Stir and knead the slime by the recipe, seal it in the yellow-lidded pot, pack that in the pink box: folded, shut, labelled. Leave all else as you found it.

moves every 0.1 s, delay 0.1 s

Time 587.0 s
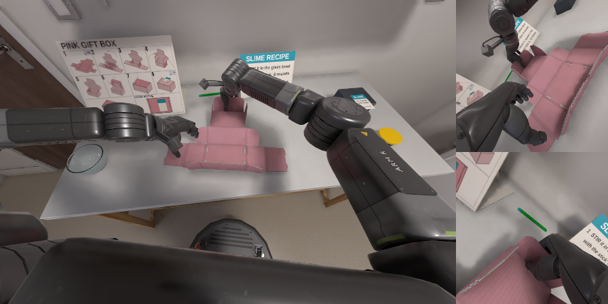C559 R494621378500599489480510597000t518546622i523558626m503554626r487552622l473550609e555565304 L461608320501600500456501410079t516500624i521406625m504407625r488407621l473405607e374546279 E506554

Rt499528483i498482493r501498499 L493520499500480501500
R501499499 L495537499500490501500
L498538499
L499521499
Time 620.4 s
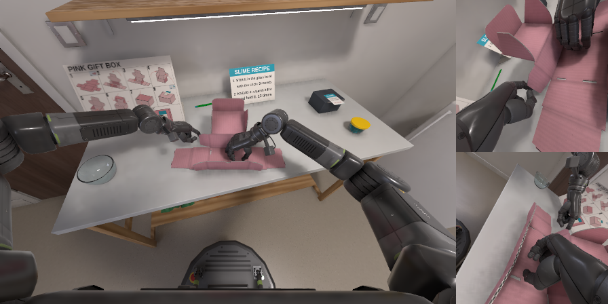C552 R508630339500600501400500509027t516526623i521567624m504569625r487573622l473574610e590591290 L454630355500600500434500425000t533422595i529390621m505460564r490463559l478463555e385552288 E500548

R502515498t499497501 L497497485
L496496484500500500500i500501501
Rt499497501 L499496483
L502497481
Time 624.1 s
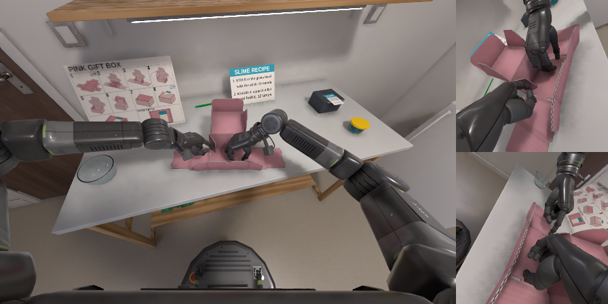C552 R508630340500600501400500509027t515526623i521567624m504569625r487573622l473574610e590591291 L465626338500600501434500425000t533422595i528388621m505460564r490463559l478463555e382551285 E500548

L481502505
L484503508500500499500e495496494
L486504512502504497500
L487504516505507495500
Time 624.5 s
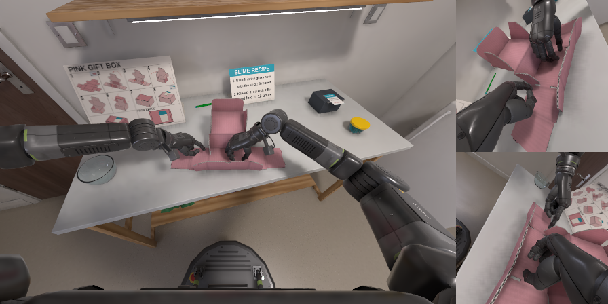C552 R508630340500600501400500509027t515526623i521567624m504569625r487573622l473574610e590591291 L457627339501600501434501425000t533422595i529390622m505460564r490463559l478463555e379550281 E500548

L486505517506509494500
L487505518506510493500
L493505522507511492500e497520496
L499506526507511491500e499538496
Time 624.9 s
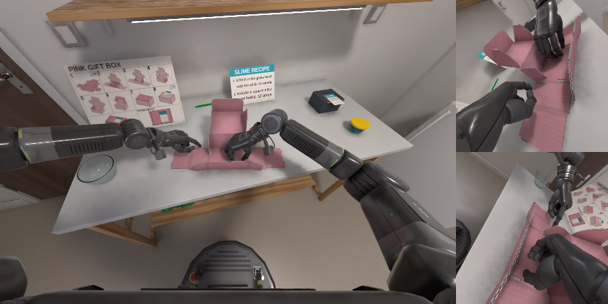C552 R508630340500600501400500509027t515526623i521567624m504569625r487573622l473574610e590591291 L452628347511599508425514435000t533422595i529390622m505460564r490463559l478463555e377554279 E500548

L502509527507512490500e504550498
L503508529507513489500
L504508530507513489500
L505507529508512489500
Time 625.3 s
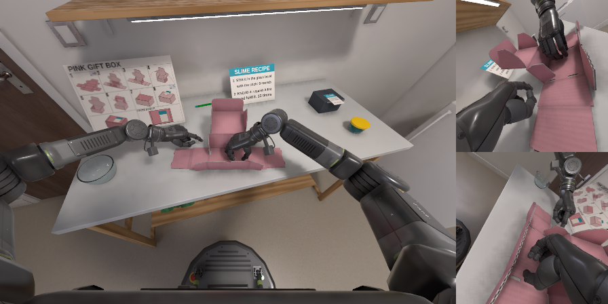C552 R508630339500600501400500509027t515526623i521567624m504569625r487573622l473574610e590591290 L453631357525596514419528449000t533422595i529390622m505460564r490463559l478463555e379569279 E500548

L511506517506510491500
L519503504504507493500
L524500496503506495500
L525500493503505496500
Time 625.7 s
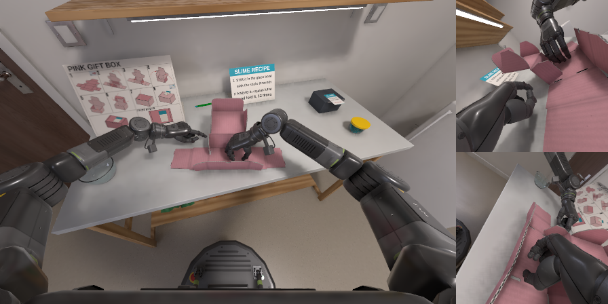C552 R508630339500600501400500509027t515526623i521567624m504569625r487573622l473574610e590591290 L459633364541590517418544464000t533422595i529390622m505460564r490463559l478463555e388583282 E500548

L517496490502503497500
L508492487
L501492486e488491493
L501494485i500499499
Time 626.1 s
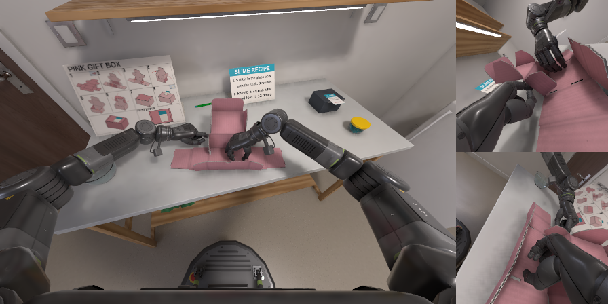C552 R508630339500600501400500509027t515526623i521567624m504569625r487573622l473574610e590591290 L465631359544588517418547468000t533422595i529390622m505460564r490463559l478463555e386583280 E500548

L501497494
L500501504
L491501510499502502500i501499500
L480500510498504504500i501501500
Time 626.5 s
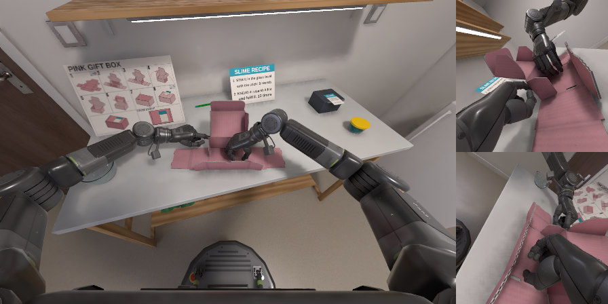C552 R508630339500600501400500509027t515526623i521567624m504569625r487573622l473574610e590591290 L465630358544588517418547468000t533422595i528389621m505460564r490463559l478463555e386582280 E500548

L473498509498505504500
L472499507498505504500i500501500
L481499505499503503500
L492499503
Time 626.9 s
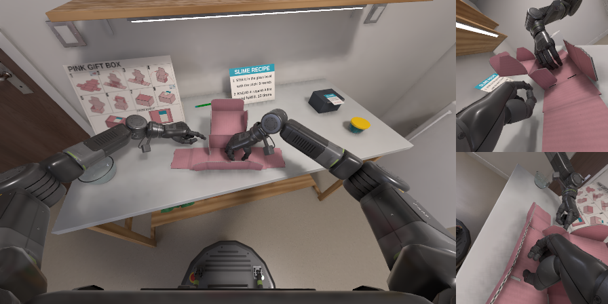C552 R508630339500600501400500509027t515526623i521567624m504569625r487573622l473574610e590591290 L454630360540591512413542473000t533422595i529390621m505460564r490463559l478463555e386580282 E500548

hold
hold
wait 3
L501501501
hold
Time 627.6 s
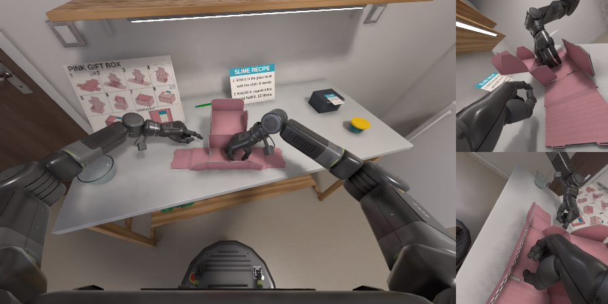C552 R508630339500600501400500509027t515526623i521567624m504569625r487573622l473574610e590591290 L453630361539591512413541473000t533422595i529390621m505460564r490463559l478463555e386580282 E500548

hold
hold
L491498481498502509500
L481495461496504517500e472470482
L478493450495505520500e470464478
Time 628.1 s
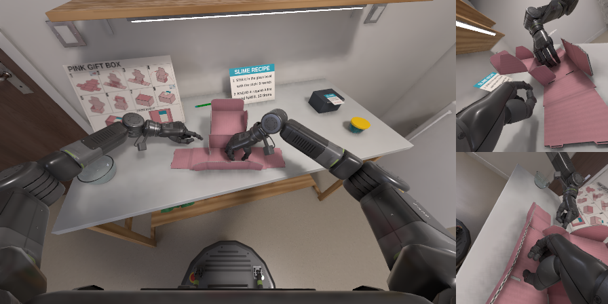C552 R507630339500600500400500509027t516526623i521567624m504569624r487573622l473574610e590591290 L450630355532594510409533474000t533422595i529390621m505460564r490463559l478463555e380574278 E500548

L484495449494505519500e476470479
L492496447495505516500e480477478
L499498447496504512500e482482477
L507499454497502509500
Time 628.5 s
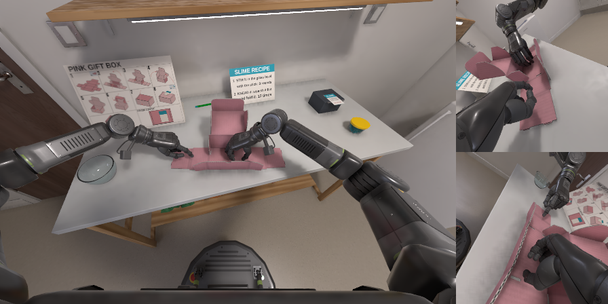C552 R508630340500600501400500509027t515526623i521567624m504569625r487573622l473574610e590591291 L444628337510599503403511479000t533422595i529390621m505460564r490463559l478463555e373566271 E500548

L515502463498502507500
L523504478498501504500
L527506491499501502500
L520505498
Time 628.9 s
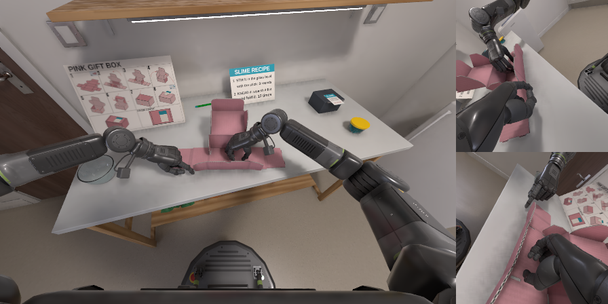C552 R508630340500600501400500509027t515526623i521567624m504569625r487573622l473574610e590591291 L449629321500600501402500481000t533422595i529390621m505460564r490463559l478463555e370562268 E500548

hold
hold
hold
L495497512
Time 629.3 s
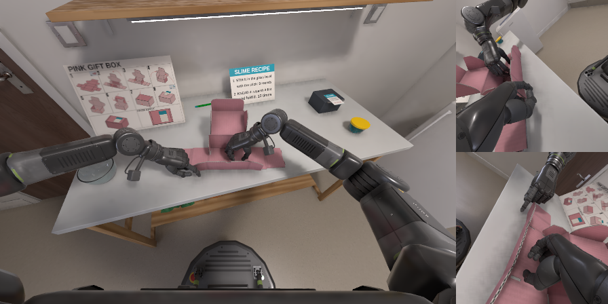C552 R508630340500600501400500509027t515526623i521567624m504569625r487573622l473574610e590591291 L453630320499600500402500482000t533422595i529390621m505460564r490463559l478463555e372563270 E500548

L491495523499499499500
L493495529
L499497529
L507498527
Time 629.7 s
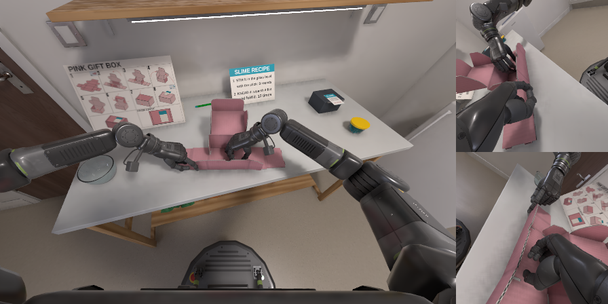C552 R508630340500600501400500509027t515526623i521567624m504569625r487573622l473574610e590591291 L451628328501600499402500481000t533422595i529390621m505460564r490463559l478463555e375564274 E500548

L513498525e515499520
L519496520
L524496514i498498500
L527496505
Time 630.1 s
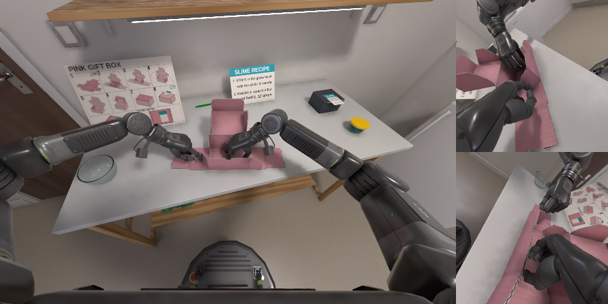C552 R508631340500600501400500509027t515526623i521567624m504569625r487573622l473574610e590591290 L456628337500600499402500481000t533422595i529392622m505460564r490463559l478463555e381564282 E500548

L527496499
L525497493i500497499
L521500489
L517503486i501497499
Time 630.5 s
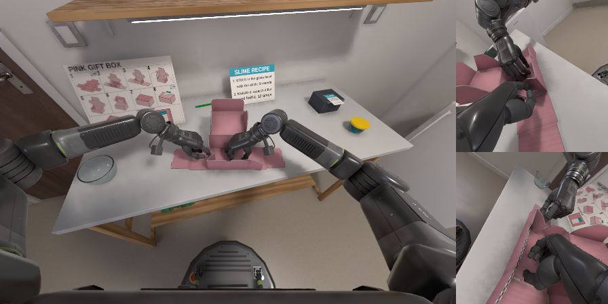C552 R508631339500600501400500509027t515526623i521567624m504570625r487573622l473574610e590591290 L467626336500600499402500481000t533422595i528391622m505460564r490463559l478463555e385564286 E500548

L514504485i501497498e501498502
L508503490i501497498
L503501496
L500500500i501499500
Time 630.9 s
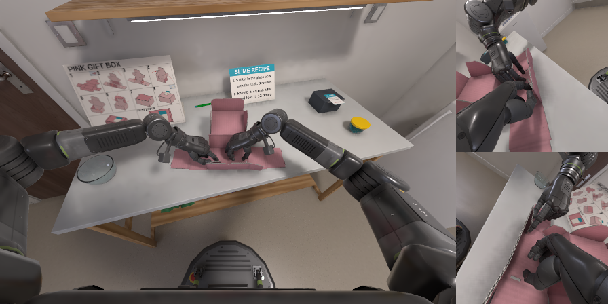C552 R507630339500600501400500509027t515526623i521567624m504570625r487573622l473574610e590591290 L471627331500600500402500481000t533422595i528389621m505460564r490463559l478463555e385563286 E500548

hold
hold
Li501501500
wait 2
Li501502501
hold
Li501502501
L499500502
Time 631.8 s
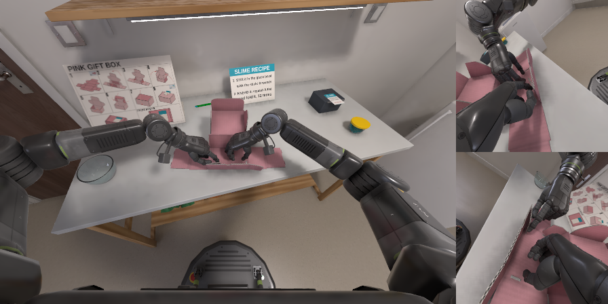C552 R507630339500600501400500509027t515526623i521567624m504570625r487573622l473574610e590591290 L471627331501600499402500481000t533422595i529390621m505460564r490463559l478463555e385563286 E500548

L493498510
L485496518
L479497518i501501500
L476499513i500501500
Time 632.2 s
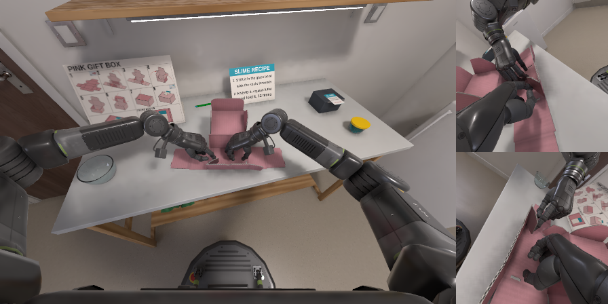C552 R507630339500600501400500509027t515526623i521567624m504570625r487573622l473574610e590591290 L466626336500600499402500481000t533422595i529391622m505460564r490463559l478463555e384564285 E500548

L476501506i499500500
L477502501i499499500
L481503496
L484502493500501499500
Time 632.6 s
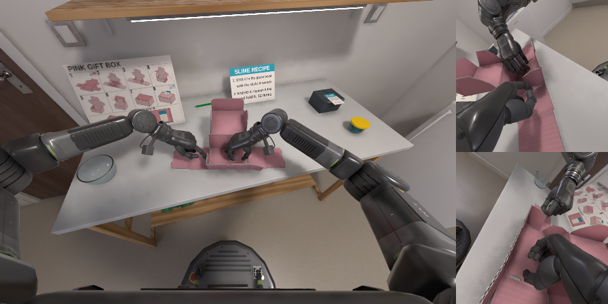C552 R508630339500600501400500509027t515526623i521567624m504570625r487573622l473574610e590591290 L457627337500600499402500481000t533422595i529390621m505460564r490463559l478463555e381564282 E500548

L481503485501502493500e482502476
L478505478503504486500e476507464
L487507476503504481500e479512464
L503507476502505480500
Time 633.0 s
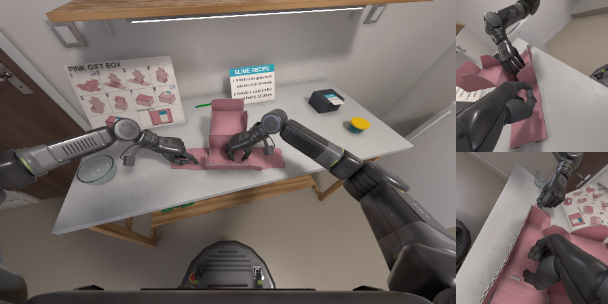C552 R508630340500600501400500509027t515526623i521567624m504570625r487573622l473574610e590591291 L450629329518598502403518485000t533422595i529390622m505460564r490463559l478463555e372567269 E500548

L512507477502505481500
L515507480502505482500
L519507490501505486500
L523506502500505492500
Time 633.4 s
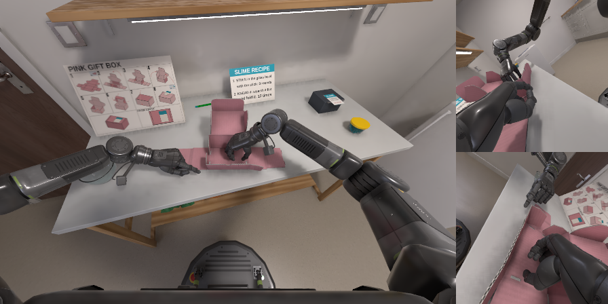C552 R508630340500600501400500509027t515526623i521566624m504570625r487573622l473574610e590591291 L456631321541591503409541493000t533422595i529390622m505460564r490463559l478463555e371575263 E500548

L527505509500505495500
L525503511500504496500
L516499512500503497500
L506493514500501499500e507499511
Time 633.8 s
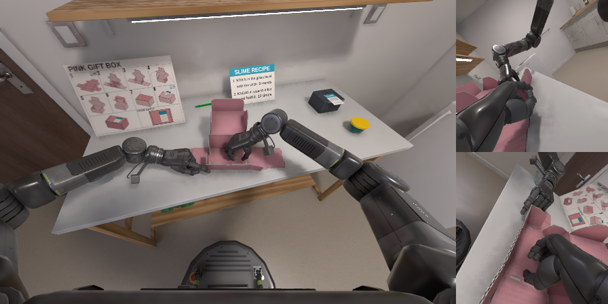C552 R508630339500600501400500509027t515526623i521567624m504570625r487573622l473574610e590591290 L465632324547588501412547498000t533422595i529390622m505460564r490463559l478463555e375579268 E500548

L501492516e505496510
L500495515e505497509
L500499507
L500500500
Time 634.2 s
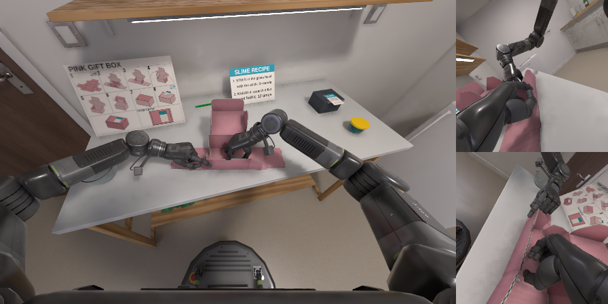C552 R508631340500600501400500509027t515526623i521567624m504570625r487573622l473574610e590591290 L466630329547588500412547499000t533422595i529390622m505460564r490463559l478463555e378579273 E500548

L500501495
L498501493
L488498493500498503500
L476494493500496506500
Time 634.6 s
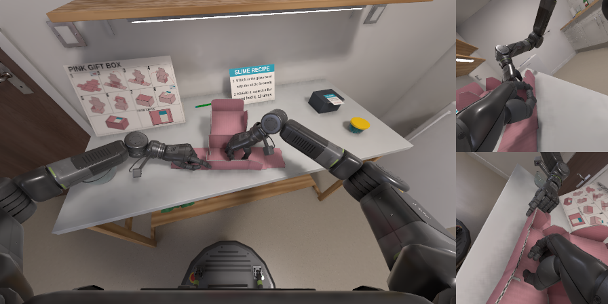C552 R508631340500600501400500509027t515526623i521567624m504570625r487573622l473574610e590591290 L464630327546589501411546498000t533422595i529390622m505460564r490463559l478463555e376578270 E500548

L470491493499495507500
L471492494499496507500
L482495496499497504500
L493498499
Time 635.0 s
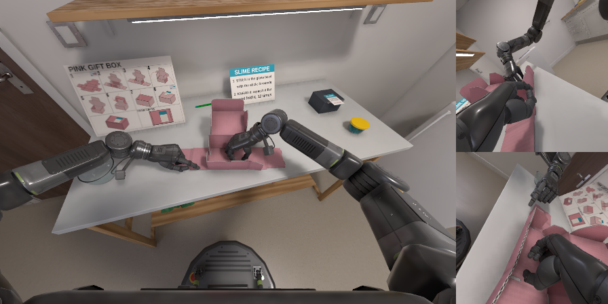C552 R508631340500600501400500509027t515526623i521566624m504570625r487573622l473574610e590591291 L453627324538592503408538492000t533422595i529390622m505460564r490463559l478463555e370572263 E500548

hold
hold
L487492516499501509500
L475483531499502518500e506480521
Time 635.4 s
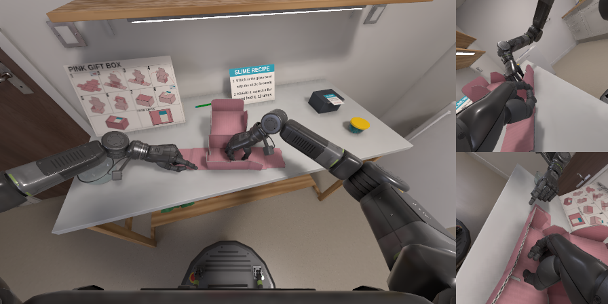C552 R508631340500600501400500509027t515526623i521567624m504570625r487573622l473574610e590591291 L450626326534594502406534492000t533422595i529390622m505460564r490463559l478463555e370571264 E500548

L477480544499504522500e516479535
L488486544499507520500e525485543
L496491531499506513500
hold
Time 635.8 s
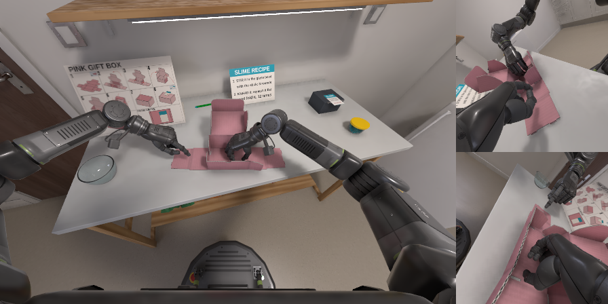C552 R507630339500600501400500509027t515526623i521567624m504570625r487573622l473574610e590591290 L442620341509600500400509499000t533422595i529390622m505460564r490463559l478463555e378564278 E500548

L500499502
hold
hold
Lt499507507i498500500
Lt497527522i494501501m500500503r500499501
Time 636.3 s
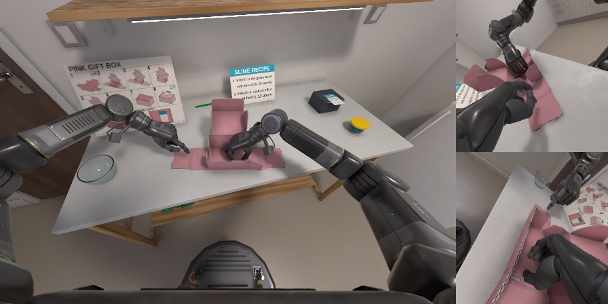C552 R508630340500600501400500509027t515526623i521567624m504570625r487573622l473574610e590591290 L442620342508600500400508499000t533422595i529390622m505460564r490463559l478463555e378564279 E500548

Lt491561531i491503502m501499505r500499503l500500501
Lt486572523i491504502m501497509r500498506l501500501
Lt486564508i492504501l501499504
Lt489539497m500498505
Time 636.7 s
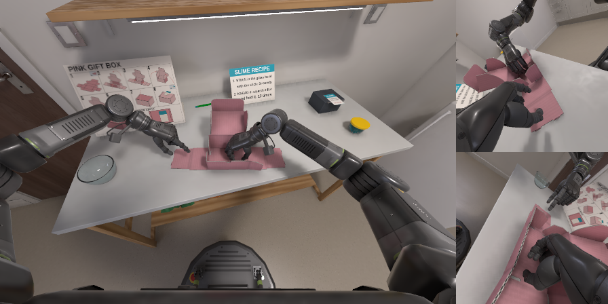C552 R508630340500600501400500509027t515526623i521567624m504570625r487573622l473574610e590591290 L442620342508600500400508499044t523484627i519393623m506458571r490461563l479463556e378564279 E500548

Ll500499502
Lt498507498r500499501l500499501
Lr500499501l500499501
Lt500499501i500502501
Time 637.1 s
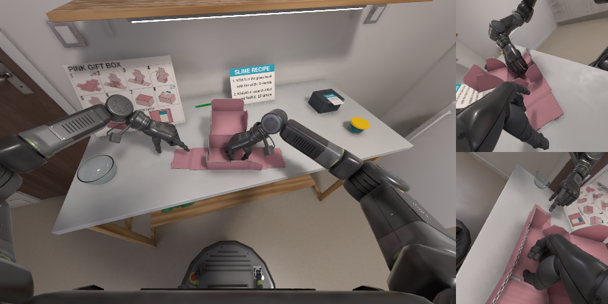C552 R508630339500600501400500509027t515526623i521567624m504570625r487573622l473574610e590591290 L442620342508600500400508499071t515512623i515395623m506457574r490460565l479461559e378564279 E500548

L501512501t500489501i500513502
L500529500i500518497
L500531499500499500500t500487501
L500516500i500511488
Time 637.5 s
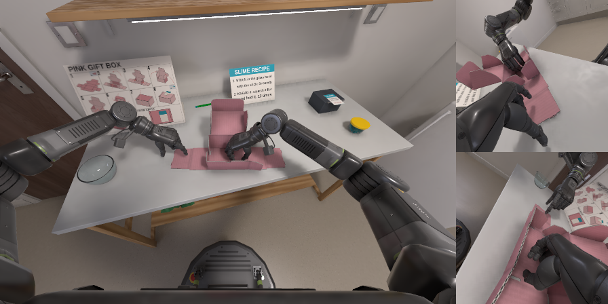C552 R508630339500600501400500509027t515526623i521566624m504570625r487573622l473574610e590591290 L442629341508600500400508499052t515501625i515413622m506457574r490460566l479461559e379568279 E500548

Li501511485
Lt500499497i501510488
Lt500496494i500503494
Lt500490487i500501499
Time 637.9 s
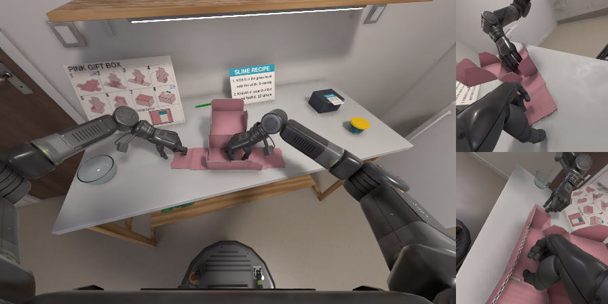C552 R508630340500600501400500509027t515526623i521567624m504570625r487573622l473574610e590591290 L442629341508600500400508498040t515495623i516424608m506457574r490460566l479461559e379568278 E500548

Lt501489484
Lt501490488
Lt500497502i501506498m500500499r500500499l500500499
Lt499503502i500501500m500499500r500500501l500500501
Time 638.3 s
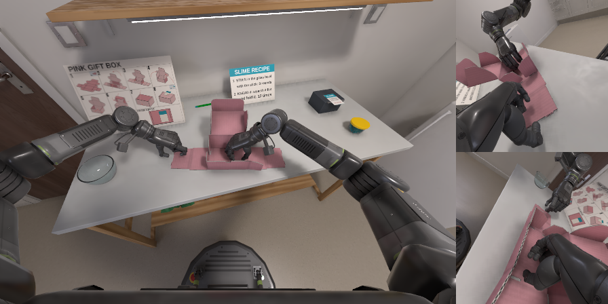C552 R508630340500600501400500509027t515526623i521567624m504570625r487573622l473574610e590591290 L442629341508600500400508498027t516483609i516425607m506457574r490460566l479461559e379568278 E500548

Lt499501499m500499500
Lt500493494i501505499m500500499r500500499l500500499
Lt500500496i500499500m500501500r499500500l501500500
L501504501t501499497
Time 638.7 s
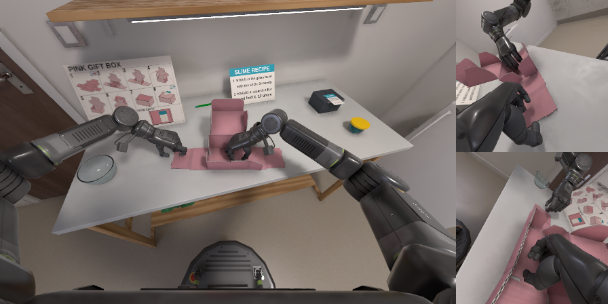C552 R508630340500600501400500509027t515526623i521567624m504570625r487573622l473574610e590591290 L442629341508600500400508498023t516481608i517429607m506456573r490460565l479461559e379568278 E500548

L501510501500501499500m500500501r500500501l500500501
L501514502t500499499
L502515502
L502511501
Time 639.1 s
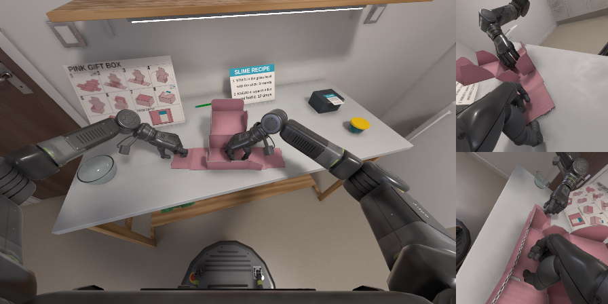C552 R508630339500600501400500509027t515526623i521567624m504570625r487573622l473574610e590591290 L442634342509600500400509499026t516482606i516425607m506456574r490460566l478461560e380571279 E500548

L501506500
L503503500
L508503500
L512503500e503498505
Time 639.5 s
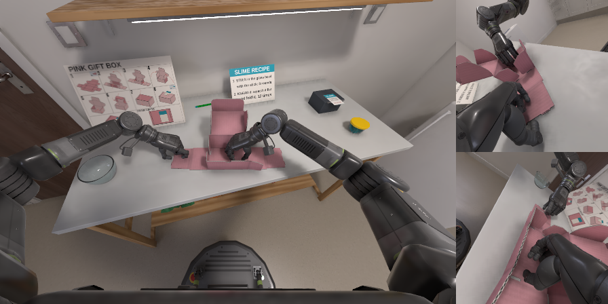C552 R508631340500600501400500509027t515526623i521567624m504570625r487573622l473574610e590591291 L444635342509600501400509499026t516482606i516425607m506456574r490460566l478461560e380571280 E500548

L513503500t501500500
L513500500499500504500
L513497499499501512500
L513494500500501515500
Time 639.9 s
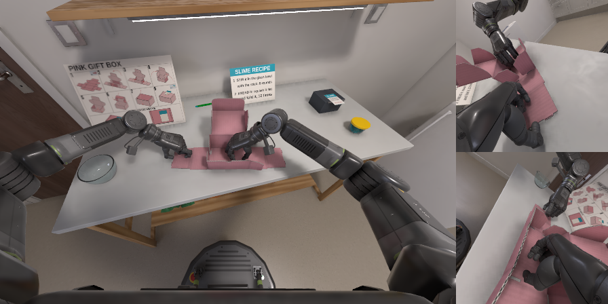C552 R508630339501600501400501509027t515525623i521566624m504569624r487573622l473574610e591591290 L447634342501600500400501499029t516485608i516425607m506456574r490460566l478461560e383568282 E500548

L512493500500500513500t499498500i500501500
L510494499500500511500t499493498i501504499m500500498r500500498l501500498
L509495499500500511500t499489497i501508498m500500497r500500497l501500497
L509495500500500512500t500485496i501509497m500500497
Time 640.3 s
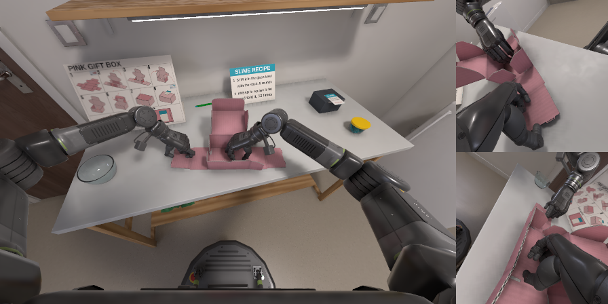C552 R508630339501600501400500509027t515525623i521566624m504569624r487573622l473574610e591591290 L447632342483599501401483499030t516488610i517429606m506456573r490460565l479461558e385564286 E500548

L510496500499500512500t500486496i501506498m500500497r500500497l501500497
L511495500499501513500t500493496i499492502m500500503r500500502l500500502
L512495500500501513500t500492495m500500502r500500502l500500502
L512496500500500513500t500491494m500500503e517487515
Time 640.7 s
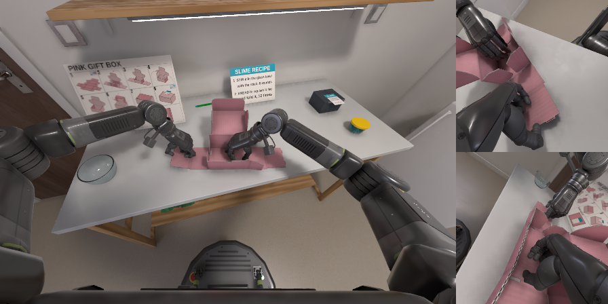C552 R508630339501600501400501509027t515525623i521566624m504569624r487573622l473574610e591591290 L448631342465594500406465499031t517488610i517427607m506456573r490460565l479461558e390560291 E500548

L512497499500500512500t499490494r500500501l500500501
L513497499500501511500t500490493
L511498500500501512500t499494496
L505497501500500513500t500502501
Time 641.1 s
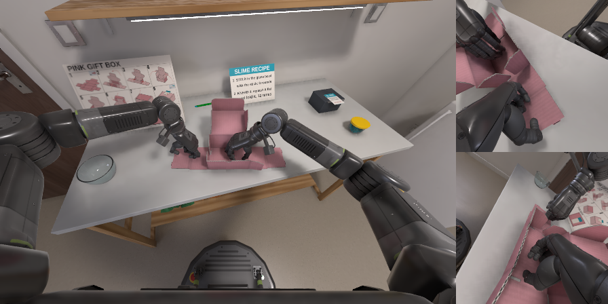C552 R507630339500600501400500509028t515526623i521567624m504570625r487573622l473574610e590591290 L450629342450587500413450499021t517477604i517425607m506456574r490460566l479461559e396556296 E500548

L505496500499500515500t500505502
L501492501500500509500t500504502
L493488501500500498500
L486486500500500489500
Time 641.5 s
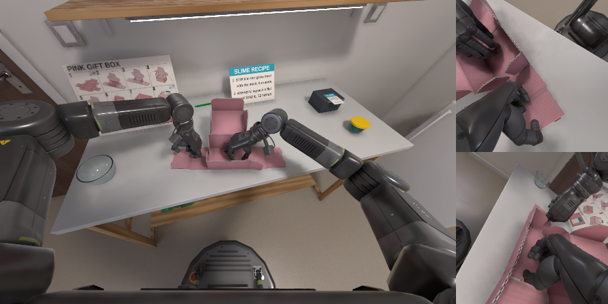C552 R507630339500600501400500509028t515526623i521567624m504570625r487573622l473574610e589591290 L450626341441581500419441499026t517481606i517425607m506456574r490460566l479461559e400553299 E500548

L484485500500500486500
L483494500500500485500
L484506501500500484500
L483515500499500484500
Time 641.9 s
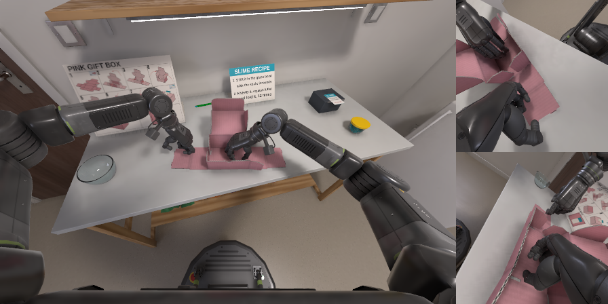C552 R508630339500600501400500509028t515525623i521566624m504570625r487573622l473574610e590591290 L444624341460592500408460499026t516481606i517425607m506456574r490460566l479461559e389556291 E500548

L483516501500500483500e480514480
L487514501500500484500
L494510501500499485500
L500508501500500485500
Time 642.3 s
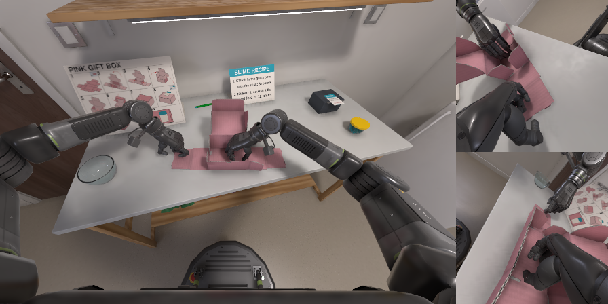C552 R508631340500600501400500509028t515525623i521566624m504570625r487573622l473574610e590591291 L440631342482598500402482499026t516481606i517425607m506456574r490460566l479461559e382562284 E500548

L501507501500500485500
L501505501500500489500
hold
hold
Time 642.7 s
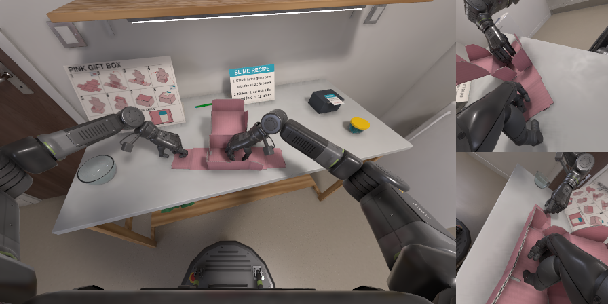C552 R508631340500600501400500509028t515525623i521566624m504570624r487573622l473574610e590591291 L441632342497600500400497499026t516481606i517425607m506456574r490460566l479461559e380566281 E500548

hold
hold
L501501500500500499500
L503504500500500497500
L504507500499500494500
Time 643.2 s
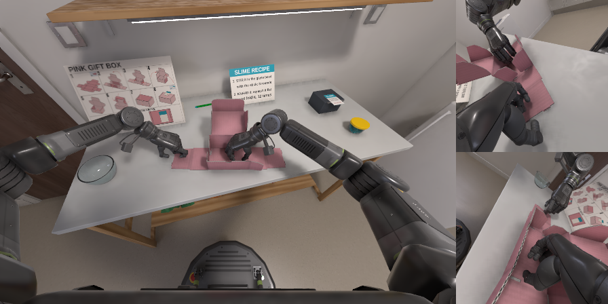C552 R508631340500600501400500509028t515525623i521566624m504570625r487573622l473574610e590591291 L441633342499600501400499499026t516481606i517425607m506456574r490460566l479461559e380567280 E500548

L505508500499500492500
L504507500500500492500
L502505501500500495500
L502502501
